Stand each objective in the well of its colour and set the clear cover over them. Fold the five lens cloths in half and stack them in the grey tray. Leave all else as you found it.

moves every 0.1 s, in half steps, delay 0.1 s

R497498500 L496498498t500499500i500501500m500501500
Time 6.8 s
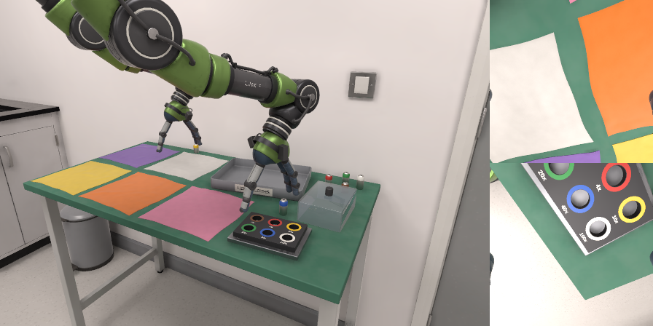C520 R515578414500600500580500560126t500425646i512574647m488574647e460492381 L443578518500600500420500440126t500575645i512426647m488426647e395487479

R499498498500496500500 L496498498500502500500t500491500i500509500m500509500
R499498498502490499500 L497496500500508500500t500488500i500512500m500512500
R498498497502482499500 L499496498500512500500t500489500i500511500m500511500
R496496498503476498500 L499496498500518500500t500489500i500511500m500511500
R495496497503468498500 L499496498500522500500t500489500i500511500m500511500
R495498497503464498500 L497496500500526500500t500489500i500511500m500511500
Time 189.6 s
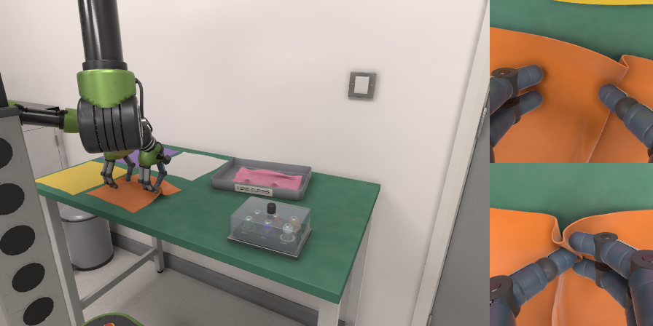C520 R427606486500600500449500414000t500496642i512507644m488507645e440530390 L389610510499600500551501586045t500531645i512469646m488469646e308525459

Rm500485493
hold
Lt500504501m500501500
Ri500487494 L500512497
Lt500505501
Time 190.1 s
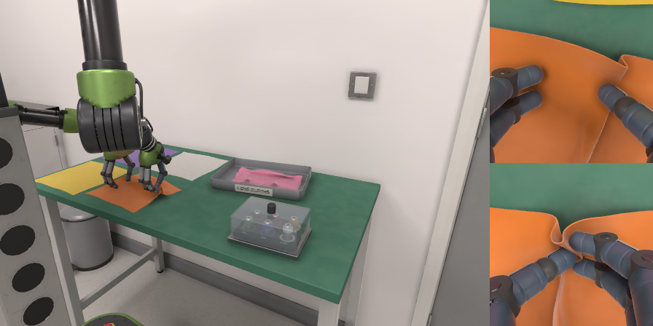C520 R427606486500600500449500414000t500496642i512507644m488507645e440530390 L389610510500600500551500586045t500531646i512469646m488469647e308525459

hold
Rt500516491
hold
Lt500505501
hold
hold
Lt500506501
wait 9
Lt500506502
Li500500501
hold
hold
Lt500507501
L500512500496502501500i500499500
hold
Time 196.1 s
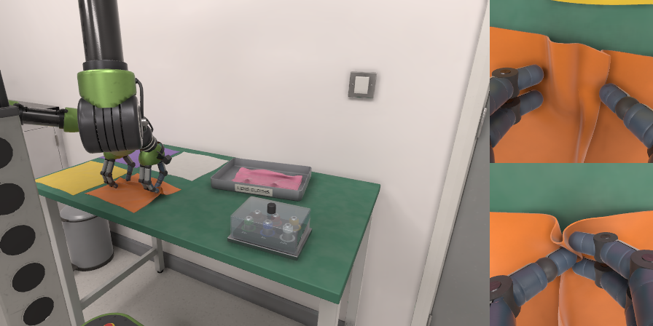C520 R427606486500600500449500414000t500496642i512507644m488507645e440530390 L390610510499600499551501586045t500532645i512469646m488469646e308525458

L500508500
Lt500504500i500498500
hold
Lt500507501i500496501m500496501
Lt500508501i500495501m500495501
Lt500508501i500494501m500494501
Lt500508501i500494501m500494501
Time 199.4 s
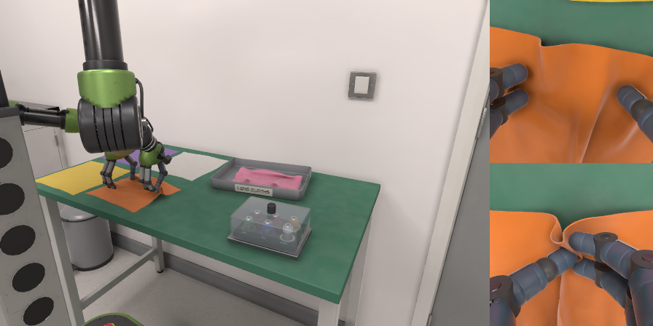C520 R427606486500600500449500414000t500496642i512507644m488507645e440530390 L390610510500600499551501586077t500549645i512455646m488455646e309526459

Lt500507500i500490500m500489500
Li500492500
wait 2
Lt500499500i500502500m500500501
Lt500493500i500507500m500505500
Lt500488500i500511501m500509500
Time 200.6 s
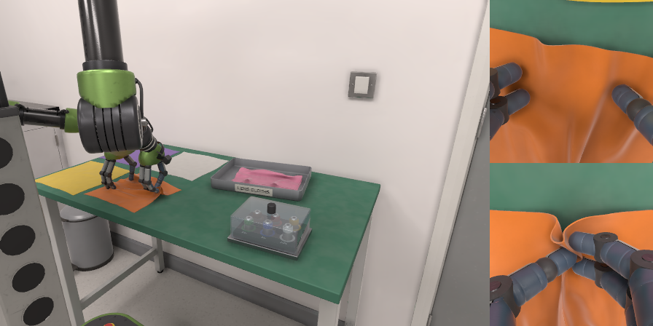C520 R427606486500600500449500414000t500496642i512507644m488507645e440530390 L390610510500600499551501586070t500543645i512454647m488458647e309525459

Lt500498500i500503500m500504500
L497504500t500499500m500503500
L497498500t500501500m500501500
L497494500t500496500i500505500m500504500
L499490498i500505500
L500490500t500497500i500505500
Lt500496500m500503500
L500496500t500487498i500510499m500510499
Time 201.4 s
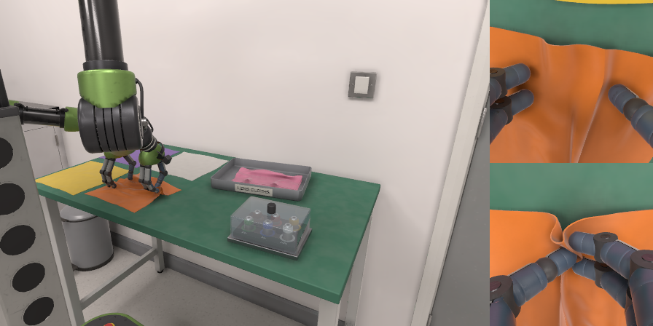C520 R427606486500600500449500414000t500496642i512507644m488507645e440530390 L390608510499600499551501586060t500539645i512460647m488462647e308525458

Lt500501500i500502500m500500501
Lt500495500i500506500m500505500
Lt500496501i500504500m500505500
L499498498t500496500i500505500
Lt500496500i500505500m500505500
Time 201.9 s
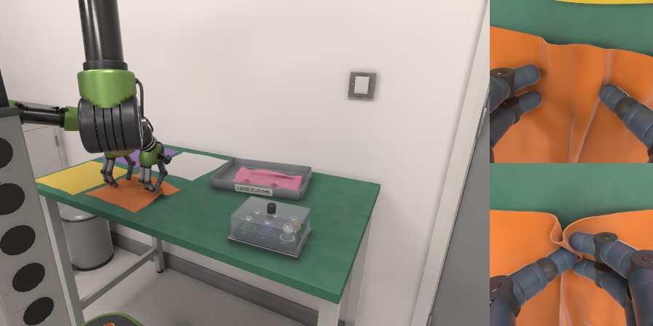C520 R427606486500600500449500414000t500496642i512507644m488507645e440530390 L390608510499600499551501586044t500530645i512468646m488470647e308525458

Lt500498500i500505500
Lt500498500i500501500
Lt500493498i500504499m500505499
Lt500500501i500501500m500501500
Lt500501500m500499500
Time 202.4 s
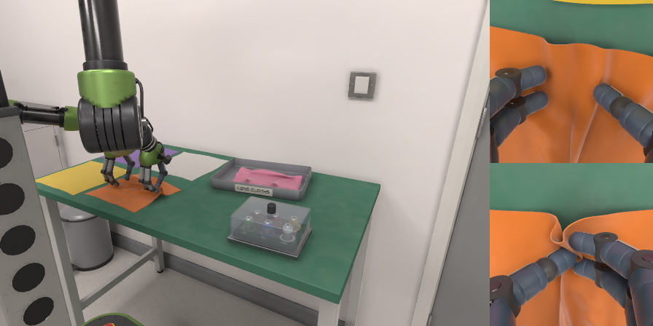C520 R427606486500600500449500414000t500496642i512507644m488507645e440530390 L390608510499600499551501586034t500525645i512473646m488475646e308525458

Lt500503501i500500501
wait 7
L500502500
hold
L500506500
L500508500
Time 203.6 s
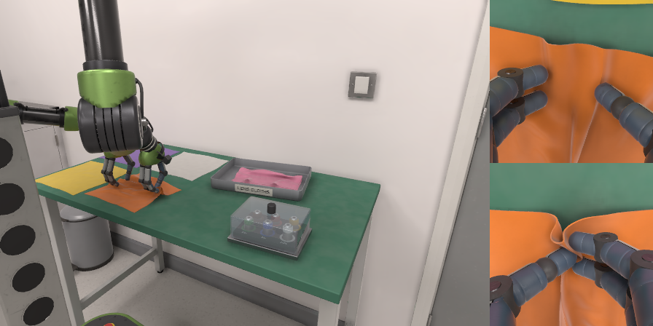C520 R427606486500600500449500414000t500496642i512507644m488507645e440530390 L390608510499600499551501586038t500528646i512473647m488473646e308525458

L500510500
L502510499
L500510497
L500510497
hold
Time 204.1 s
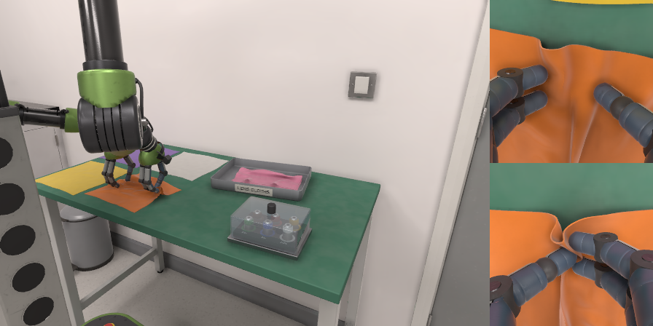C520 R427606486500600500449500414000t500496642i512507644m488507645e440530390 L390610510499600499551501586037t500527645i512473647m488473646e308525459

L499510498
Li500501500
Lt500502501
hold
Lt500501500
Lt500495499i500504499m500504499
Lt500490497i500508498m500508498
Lt500485496i500512497m500511497
Lt500484495i500514497m500511497
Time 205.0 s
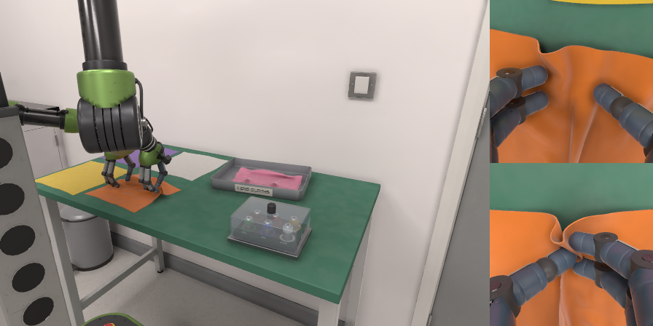C520 R427606486500600500449500414000t500496642i512507644m488507645e440530390 L390610510499600499551501586030t500522644i512473646m488478645e309526459

Lt500488496i500516497m500510498
Lt500494498i500514498m500506499
Lt500498501i500509499m500503500
Lt500502503i500503501m500500502
L500504500t500503503i500501501m500499502
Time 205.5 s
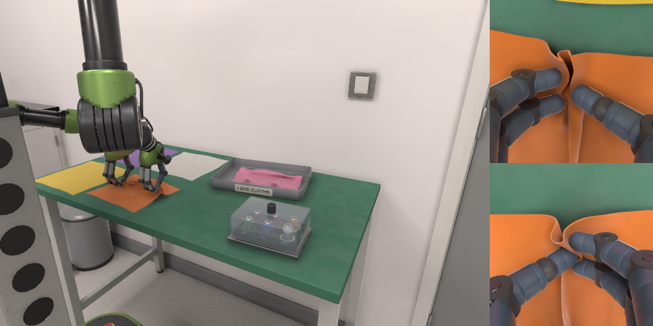C520 R427606486500600500449500414000t500496642i512507644m488507645e440530390 L390610510499600499551502586005t500509641i512485644m488488643e309526459

Lt500506503i500499502m500496502
Lt500508503i500497502m500495502
Lt500508503m500494503
Lt500503502i500497502m500497502
Lt500499501i500500501m500500501
Lt500495499i500503500m500503500
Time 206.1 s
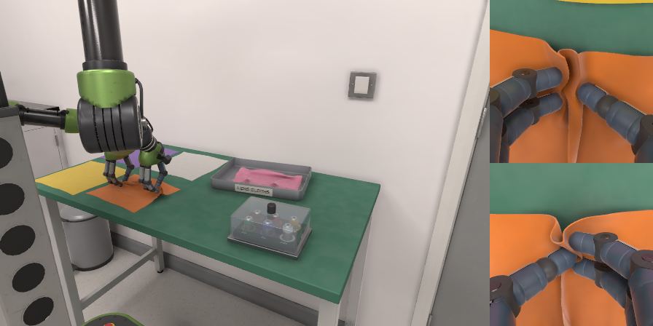C520 R427606486500600500449500414000t500496642i512507644m488507645e440530390 L390610510499600499551501586011t500514644i512484645m488486645e309526459

Lt500495498i500504499
Lt500492497i500507498m500506498
hold
Lt500491496i500509497m500509497
Li500509497m500509497
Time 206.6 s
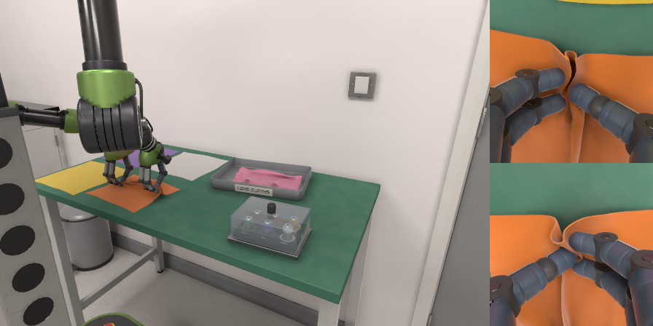C520 R427606486500600500449500414000t500496642i512507644m488507645e440530390 L389610510499600499551502586000t500506641i512488644m488489644e309526459

Lt500488493i500513495m500513495
Lt500488494i500512496m500514495
Lt500487493i500513495
Lm500514494
Lt500487493i500513495
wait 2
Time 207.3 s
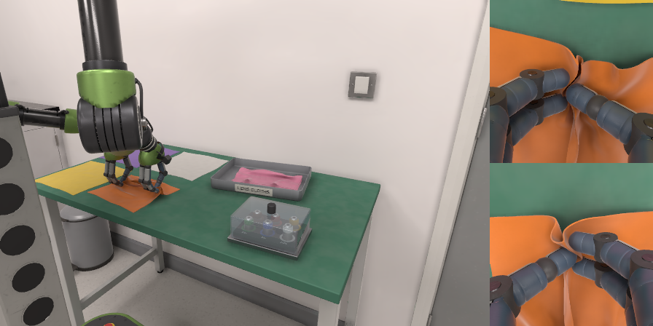C520 R427606486500600500449500414000t500496642i512507644m488507645e440530390 L390610510499600499551501586000t500505641i512490644m488490644e309526459

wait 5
R500496500 L500498500
R500492500 L500490500
R500490500 L498480501m500514495
R500488500 L498472501t500486493
R502486499 L500468500502500499500i500513495
R500484497 L499468498t500485492m500514494
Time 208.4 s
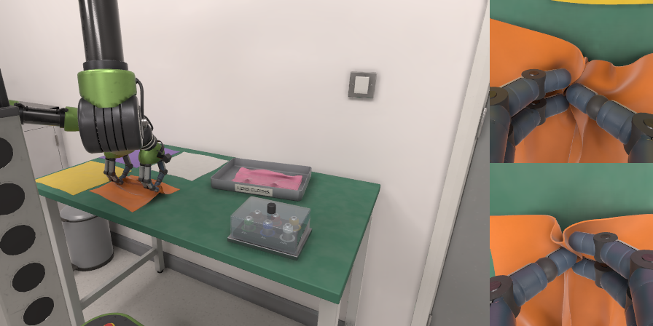C520 R427604486500600500449500414000t500496642i512507644m488507645e440530390 L390607510499600499551501586000t500505641i512491644m488492644e307525458

R500484497 L499468498i500513494
R500482497 L497468500
R502472499 L500464500t500484492
R502462499 L500460500i500513494
R500450500 L500454500m500515493
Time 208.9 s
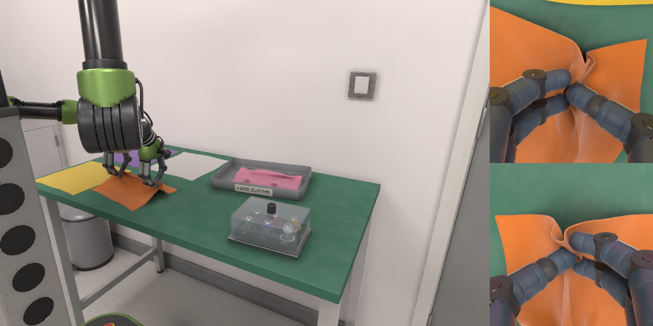C520 R427600486500600500449500414000t500496642i512507644m488507645e441529389 L389600510500600499551501586000t500505642i512491644m488492645e306524457

R500442500 L499448498t500484491i500514494
R500434500 L499440498
R500428500 L499434498
R500422500 L500428500
R502416503 L501424502
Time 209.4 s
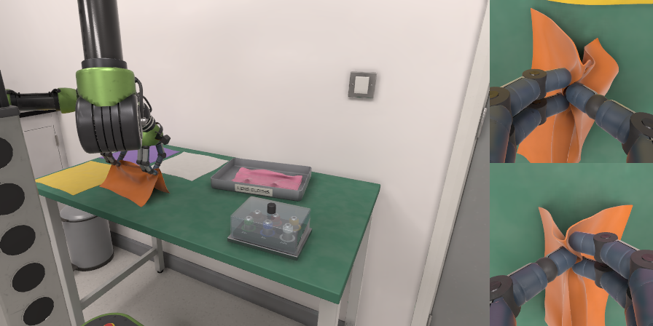C520 R427587486500600500449500414000t500496642i512507644m488507645e441529388 L389588510500600499551500586000t500505642i512491645m488492645e304523456

R514420515 L507422509
R526428530 L516424518500498500500
R541452549 L530440535
R553472560 L543460548501496502500
R559488568500502500500 L553480560501494502500
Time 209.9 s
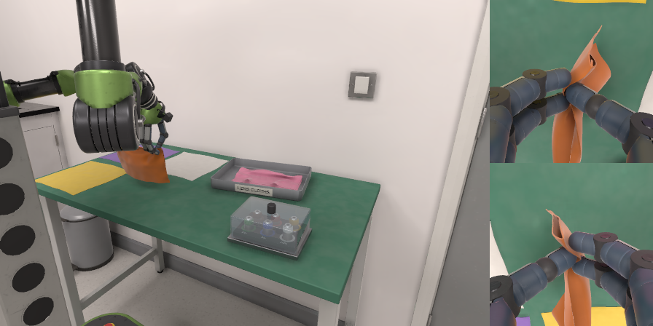C520 R432573491500600500449500414000t500496642i512507644m488507645e437531394 L392573513500600500550500586000t500505642i512491645m488492645e310526457

R561494572 L556492565501494502500
R561498572 L556496565500494500500
R561498572 L558498564500494500500
R560498570500502497500 L557498562502494499500
R560498570 L557498562502494499500
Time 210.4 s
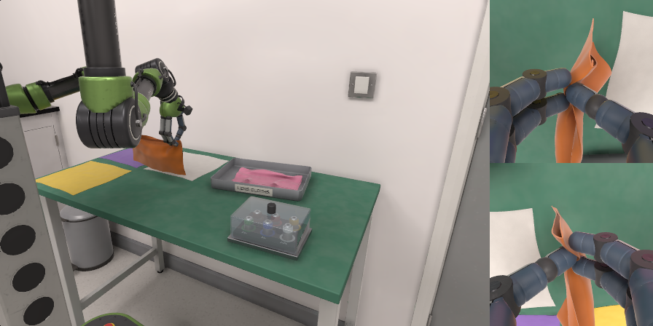C520 R444572507500600500448500414000t500496642i512507644m488507645e433533409 L404572527500600499546501589000t500505642i512491645m488492645e327532466

R560498570 L555496564502494499500
R558496571500502500500 L556496565500494500500
R557496570 L556496565500494500500
R559496568 L557498562500494500500
R559498568 L555498561502494499500
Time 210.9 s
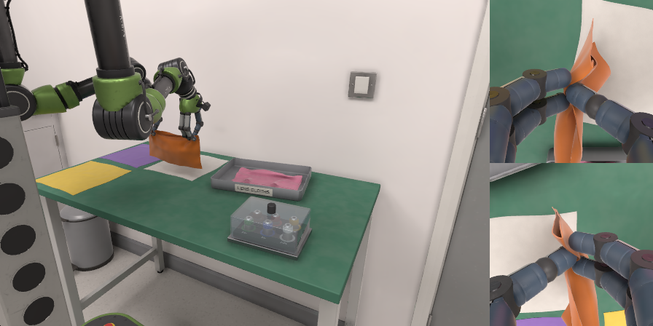C520 R457571522500600499447499415000t500496642i512507644m488507645e435532425 L416572541500600499543501590000t500505642i512491645m488492645e343533476

R557498567502502499500 L553496558502494499500
R556496565 L549496556502494499500
R552496563 L548496554
R550496560 L545498551500496500500
R547496557 L543498548500496500500
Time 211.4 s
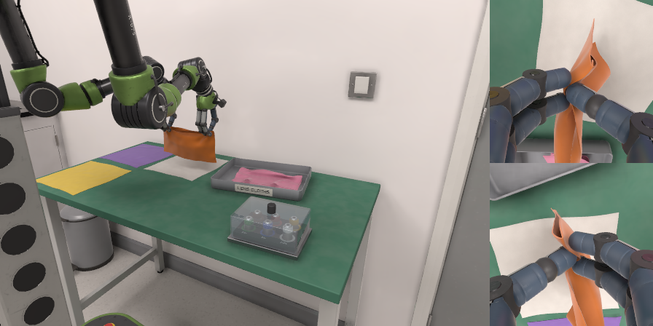C520 R469571536500600499446499416000t500496642i512507644m488507645e440529440 L427571553500600500539500592000t500505642i512491645m488492645e355532486

R546496553 L540496545502494499500
R544496549502502499500 L538496542
R540498545 L535496538502496499500
R536498543 L532498538500496500500
R534498540 L530498535
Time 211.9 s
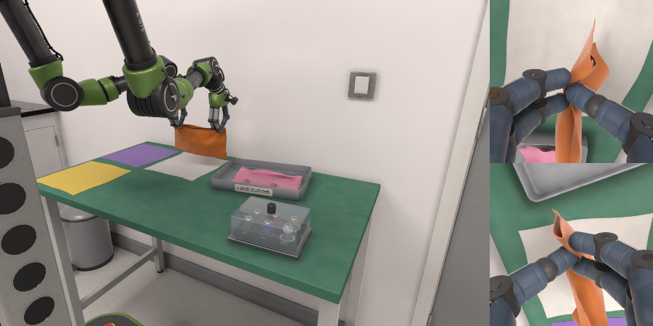C520 R478571547500600499446499416000t500496642i512507644m488507645e445525451 L436571563500600500536500593000t500505642i512491645m488492645e364529493

R531496537 L527498532
R529496533 L525498529502498499500
R526496530 L524496527502496499500
R523498526 L520496522
R520498522 L518496519
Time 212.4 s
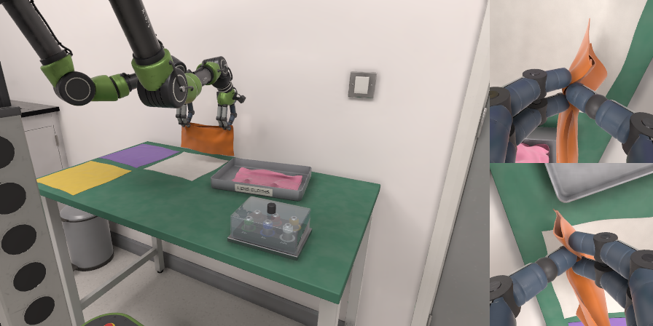C520 R485571555500600500446500416000t500496642i512507644m488507645e448521459 L442571570500600500534500594000t500505642i512491645m488492645e370526499

R518498519 L515498516
R515496516500502500500 L512498516
hold
R504498505
L500498500
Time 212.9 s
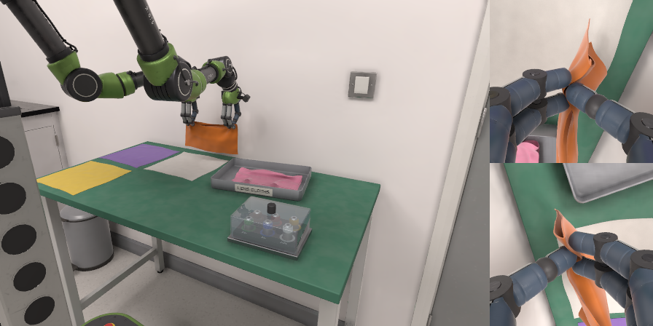C520 R488571559500600499445500416000t500496642i512507644m488507645e450518463 L445571573500600500533500594000t500505642i512491645m488492645e373524501

hold
hold
hold
L499498498500498500500
R499498496
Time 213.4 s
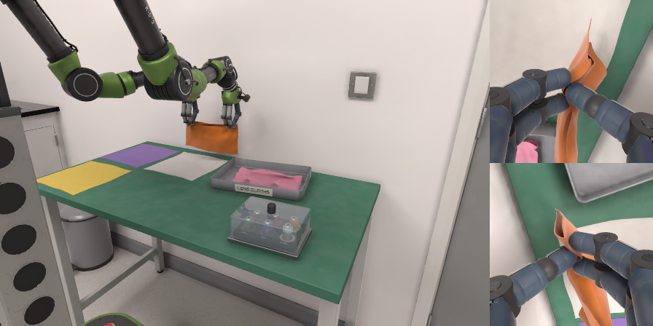C520 R488571559500600500445500417000t500496642i512507644m488507645e450518463 L445571573500600500533500594000t500505642i512491645m488492645e373524501

hold
hold
hold
hold
hold
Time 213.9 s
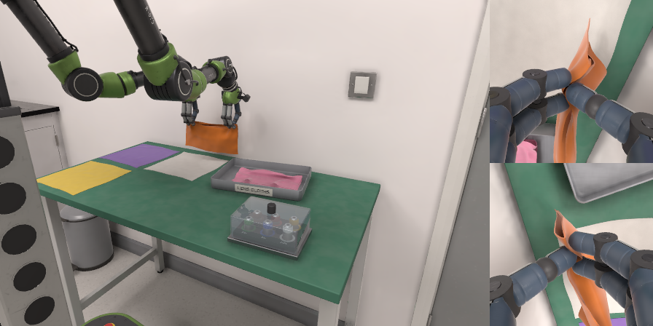C520 R488571559500600500445500417000t500496642i512507644m488507645e450518462 L445571573500600500533500595000t500505642i512491645m488492645e373524501

hold
B500497500
B501489500
B502477500
R503498495 L503498495501500502500 B504465500
B505454500
B506445500
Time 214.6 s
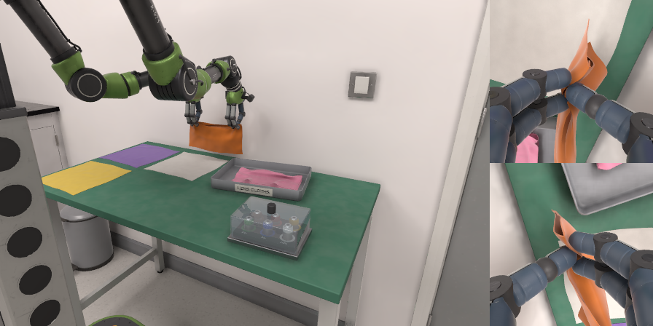C520 R496571555501600499445500417000t500496642i512507644m488507645e462518456 L454571569500600500533500595000t500505642i512491645m488492645e385524495

B506438499
B506435499
B506435500
B506437500
B506441500
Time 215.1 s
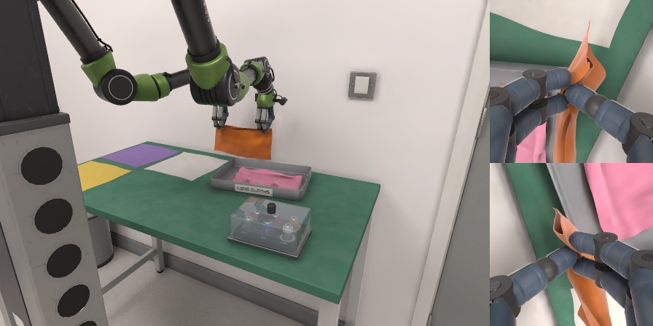C520 R526571539500600500445500417000t500496642i512507644m488507645e491518441 L483571553500600500533500595000t500505642i512491645m488492645e414524480

B505447500
B505455500
B504466499
B502478500
hold
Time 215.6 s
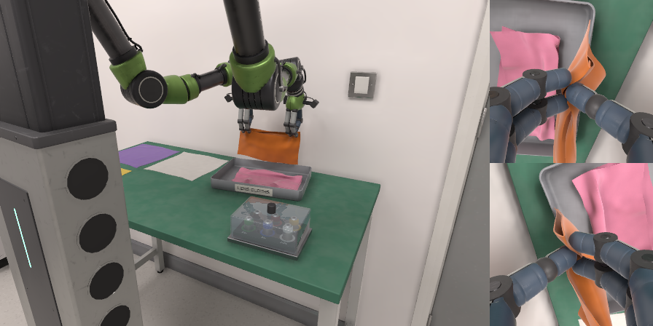C520 R548571527500600500445500417000t500496642i512507644m488507645e509518431 L505571542499600500533500594000t500505642i512491645m488492645e432524470

hold
hold
hold
hold
hold
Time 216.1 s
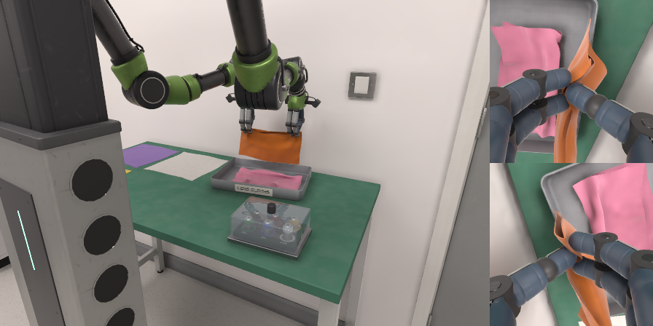C520 R547571528500600499445500417000t500496642i512507644m488507645e509518431 L504571542500600500533500595000t500505642i512491645m488492645e433524470

hold
hold
hold
hold
hold
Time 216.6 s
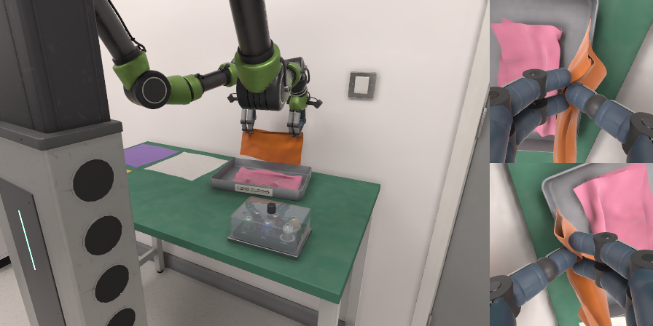C520 R548571527500600500445500417000t500496642i512507644m488507645e510518430 L505571542500600500533500595000t500505642i512491645m488492645e433524470

hold
hold
R501506494 L499506496
R498514491 L499514493
R497524487 L497524490
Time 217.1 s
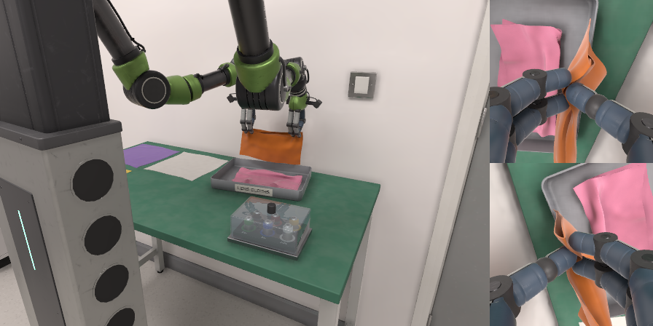C520 R548571527500600500445500417000t500496642i512507644m488507645e509518430 L505571542500600500533500595000t500505642i512491645m488492645e433524469

R497528487 L497528487
R498532484 L496532485
R499536483 L496536482
R497536480 L495538481
R494536477 L493536478
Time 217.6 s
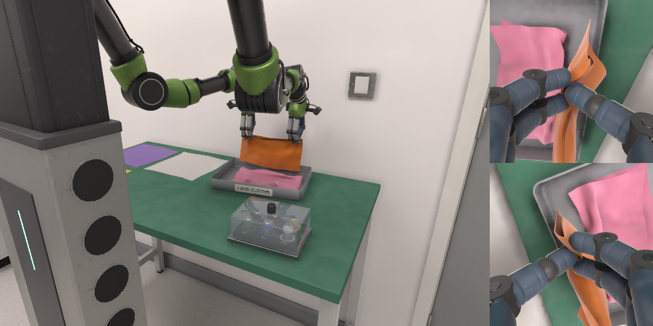C520 R547578524500600499445500417000t500496642i512507644m488507645e509520427 L504578539500600500533500595000t500505642i512491645m488492645e431525467

R492534473 L491532476
R491530472 L489530473
R489530470 L489530470
R489528470 L488530469
R489530470 L488530469
